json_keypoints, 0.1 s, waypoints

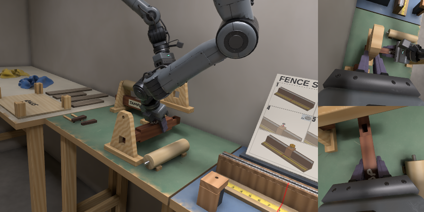R 364 -108 58, 53 -14 -84, -26 -97 0, 34. L 469 -95 227, -13 -46 -88, -97 26 0, 18. Base. Camera -481 -428 418, 89 35 -29, 39 -91 10
{"right": {"points": [300.9, -91.3, 158.8, 370.9, -81.7, 58.2, 357.0, -133.9, 58.0]}, "left": {"points": [483.8, -40.0, 332.8, 450.4, -89.9, 227.2, 486.7, -99.7, 227.0]}, "base": [0.0, 0.0, 0.000]}

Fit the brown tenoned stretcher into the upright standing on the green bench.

{"right": {"points": [289.5, -88.2, 158.8, 355.0, -95.1, 58.0, 349.8, -114.4, 58.0]}, "left": {"points": [484.1, -39.9, 333.2, 459.0, -92.2, 227.7, 478.8, -97.6, 227.7]}, "base": [-0.3, -0.1, 0.000]}
